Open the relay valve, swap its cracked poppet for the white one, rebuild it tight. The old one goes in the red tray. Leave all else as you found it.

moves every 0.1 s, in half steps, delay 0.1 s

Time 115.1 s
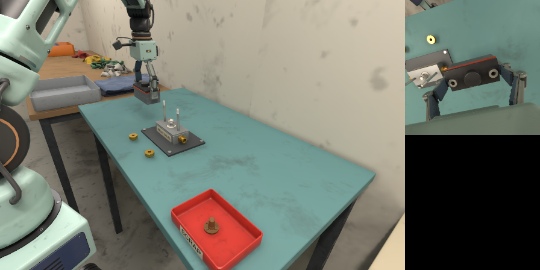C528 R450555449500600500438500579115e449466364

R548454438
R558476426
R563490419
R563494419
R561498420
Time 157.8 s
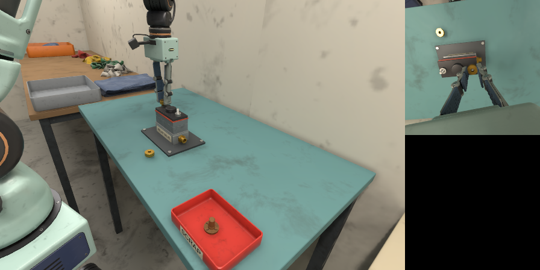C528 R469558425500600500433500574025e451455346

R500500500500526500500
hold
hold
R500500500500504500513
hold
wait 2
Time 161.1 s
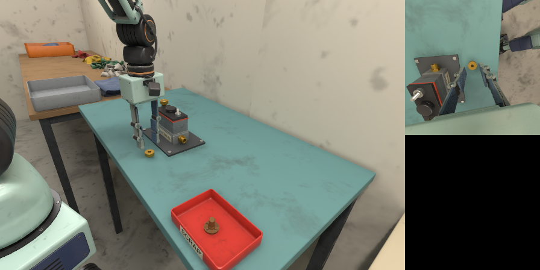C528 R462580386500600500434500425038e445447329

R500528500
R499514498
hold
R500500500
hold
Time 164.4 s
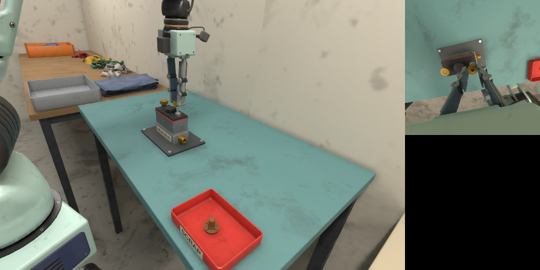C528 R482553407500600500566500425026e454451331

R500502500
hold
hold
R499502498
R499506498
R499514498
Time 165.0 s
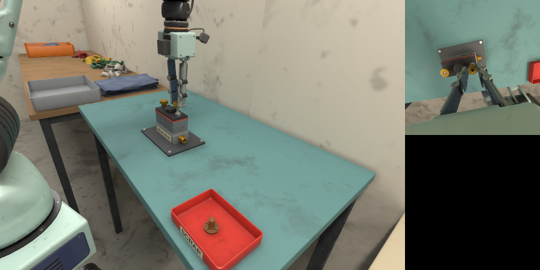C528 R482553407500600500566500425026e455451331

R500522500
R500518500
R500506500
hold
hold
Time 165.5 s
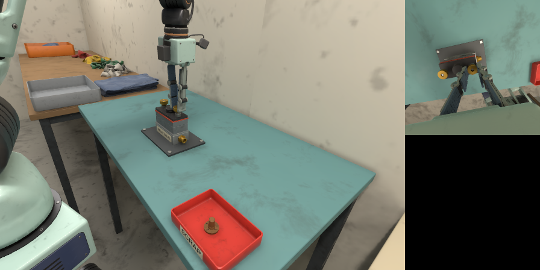C528 R482557407500600500566500425026e455451332

R500500500498544501500
R500500500498586501500
R500500500499600498500
R500500500499602498500
R500500500500604500500
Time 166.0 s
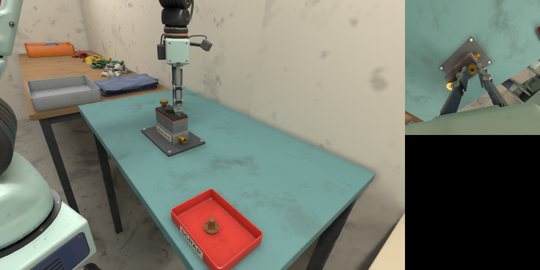C528 R482557407500600500501500400025e452451334

R500500500500604500500
R502500499498604501500
R502500499500602500500
R500500500499604498500
R500500500497604499500
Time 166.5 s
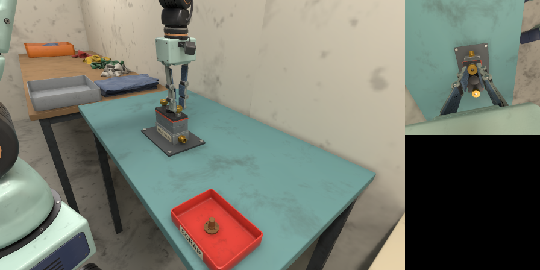C528 R482557407500600500412500453025e449450336

R500500500500604500500
R502500499500602500500
R500500500500602500500
R500500500500604500500e496500502
R500500500500604500500
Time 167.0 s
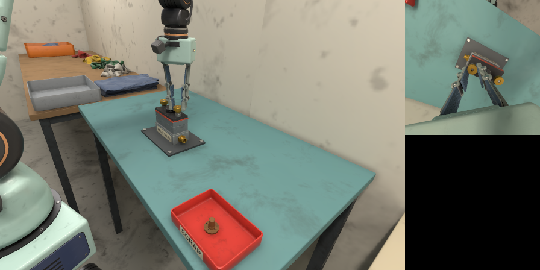C528 R482557407500600500408500538025e447450337

R500500500500602500500
R500500500500602500500
R500500500500602500500
R500500500500604500500
R500500500500604500500
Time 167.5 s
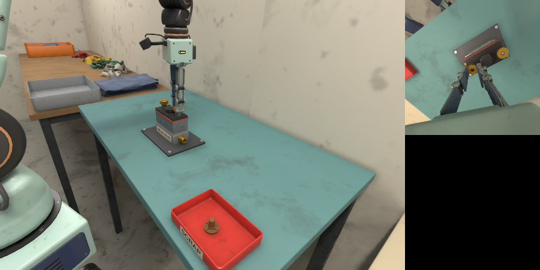C528 R482557407500600500490500599025e444450338

R500500500500604500500
R500500500500602500500
R500500500500602500500
R500500500500604500500
R500500500500604500500
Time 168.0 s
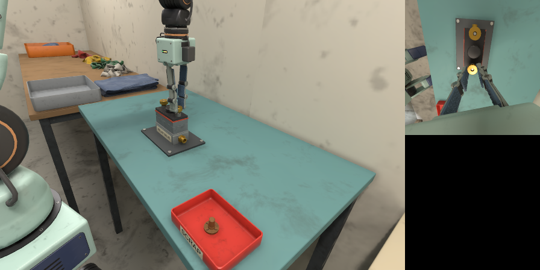C528 R482557407500600500570500571025e441450340

R500500500500604500500
R500500500500604500500
R500500500500596500500
R501500502500560500500
hold
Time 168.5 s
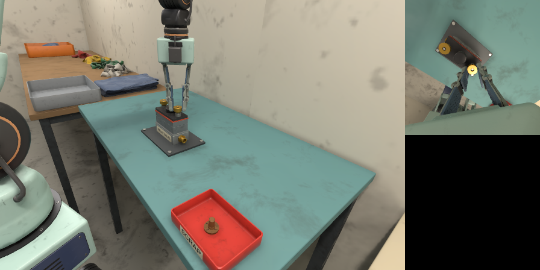C528 R482557407500600500600500493025e439450341

hold
R501500502500500500500
hold
R501500502500498500510
R501500502500492500500
R500500500500478500500
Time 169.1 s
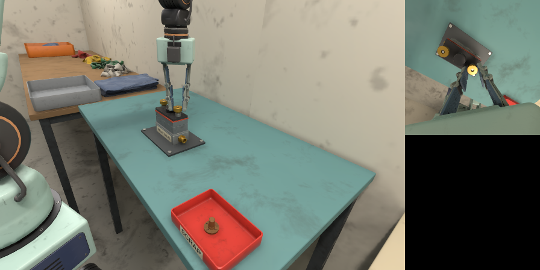C528 R482557408500600500600500495036e439450341

R499500498500442500500
R499500498500408500500
R500500500500392500500
R500500500500388500500
R500500500500390500500
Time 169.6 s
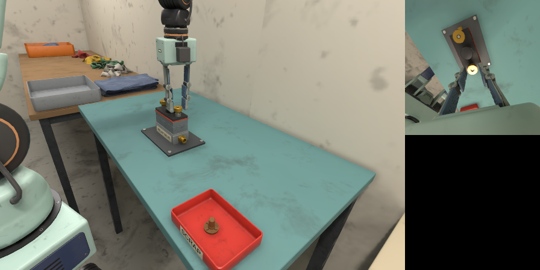C528 R482557407500600500564500577036e441450340

R500500500500392500500
R500500500500390500500
R500500500500390500500
R500500500500390500500
R500500500500390500500
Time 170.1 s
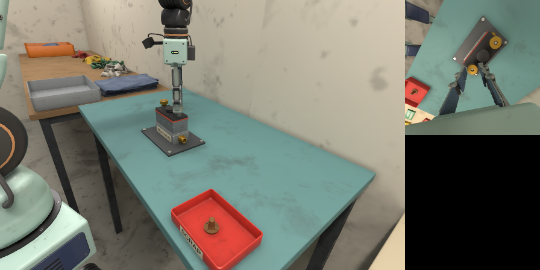C528 R482557407500600500477500597035e444450338

R500500500500388500500
R500500500500392500500
R500500500500392500500
R500500500498390501500
R500500500498390501500
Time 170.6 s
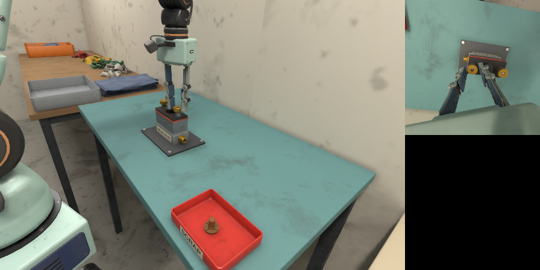C528 R482557407500600500404500529036e447450337

R500500500500390500500e518502491
R500500500502390499500
R500500500500390500500
R500500500500390500500
R500500500500390500500
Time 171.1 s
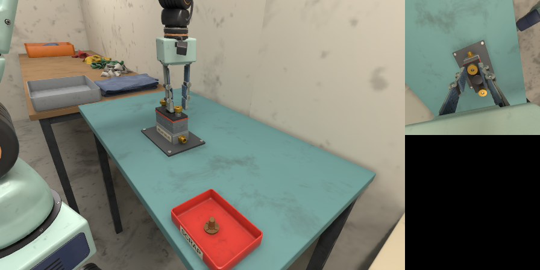C528 R482557407500600500427500432036e450451335

R500500500500388500500
R500500500500390500500
R500500500500390500500
R500500500500390500500
R500500500500390500500
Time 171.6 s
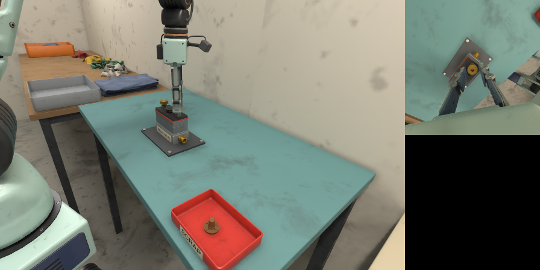C528 R482557407501600500523500403036e454451333

R500500500500398500500
R500500500500436500500
R500500500500478500500
hold
hold
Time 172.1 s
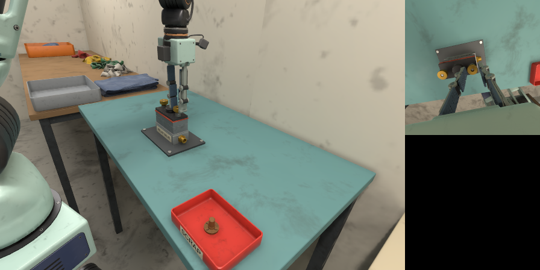C528 R482557407501600500566499425036e456452332

R500500500500510500486
R500500500500524500500
R500500500500558500500
R500500500500592500500
R500500500500608500500
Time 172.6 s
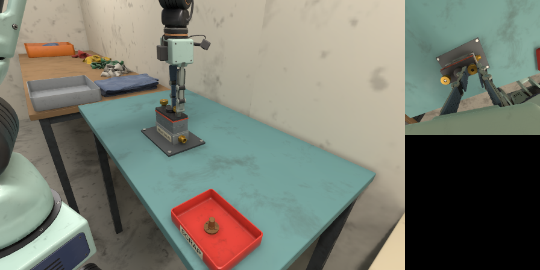C528 R482557407500600500530500405026e454451333

R500500500500610500495
R500500500500608500500
R500500500500610500500
R500500500500612500500
R500500500500612500500
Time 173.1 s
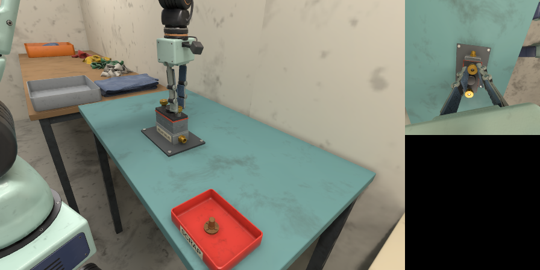C528 R482557407500600500432500426025e450450335

R500500500500610500500
R500500500500608500500
R500500500500610500500
R500500500500610500500
R500500500500610500500
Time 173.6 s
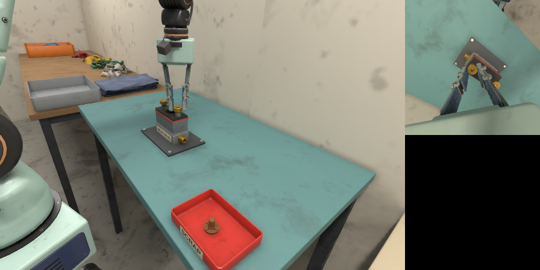C528 R482557407500600500402500521025e447450337

R500500500500610500500
R500500500500610500500
R500500500500610500500
R500500500500610500500
R500500500500612500500
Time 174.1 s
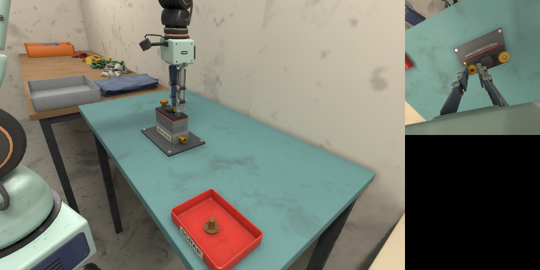C528 R482557407500600500480500598025e444450339

R500500500500610500500
R500500500500608500500
R500500500500608500500
R500500500500610500500
R500500500500610500500e497500504
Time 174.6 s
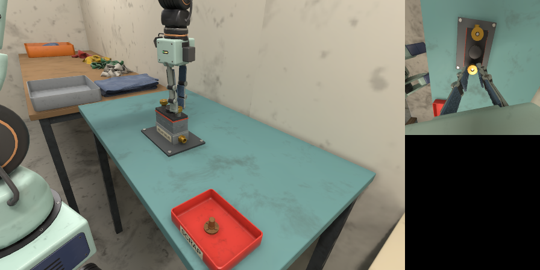C528 R482557407500600500574500567025e441450340

R500500500500610500500
R500502500500610500500
R500502500500604500500
R500500500500564500500
R500500500500522500500
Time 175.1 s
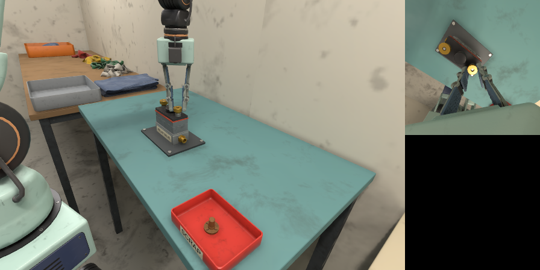C528 R482557407500600500600500494025e439450341

hold
hold
R500500500500492500510
R500500500500476500500
R500500500500442500500
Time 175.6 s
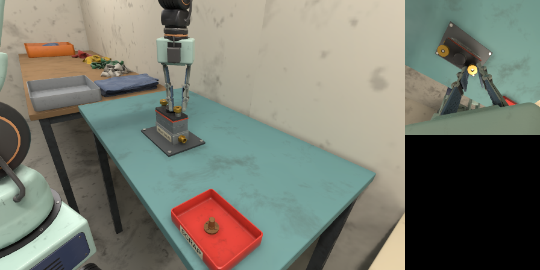C528 R482557407500600500600500507036e439450341

R500500500500408500500
R500500500500394500500
R500500500500392500500
R500500500500390500500
R500500500500390500500
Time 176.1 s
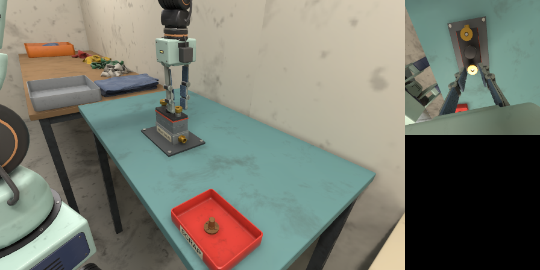C528 R482557407500600500556500583035e442450340

R500500500500392500500
R500500500500390500500
R500500500500390500500
R500500500500390500500
R500500500500392500500
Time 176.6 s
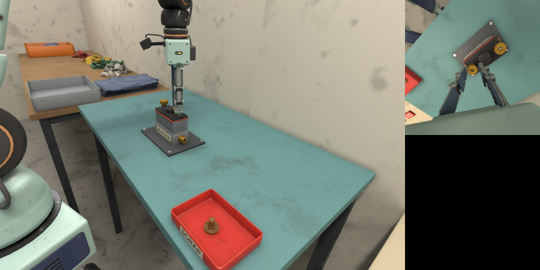C528 R482557407500600500456500590036e445450338

R502500499500392500500
R502500499500392500500
R500502500500390500500
R498502501500388500500
R500500500500388500500
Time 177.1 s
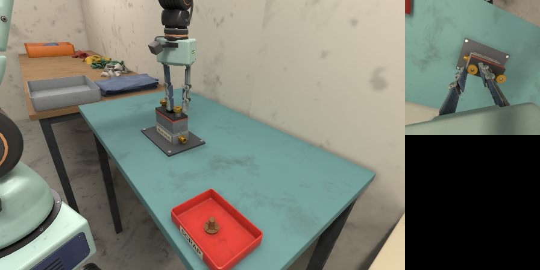C528 R482557407500600500400500498036e447450337

R502500499500390500500
R500500500500390500500
R500500500500390500500
R500498500500390500500
R500500500500390500500
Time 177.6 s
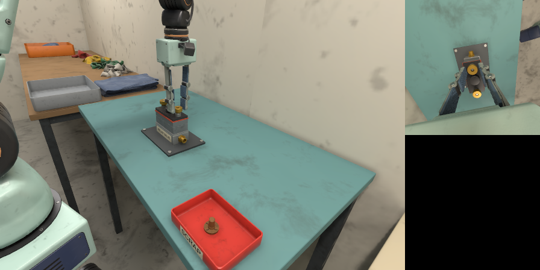C528 R482557407500600500443500418035e451451335

R500500500500390500500
R500500500500392500500
R500500500502392499500
R500500500500392500500e521504489
R500500500500398500500
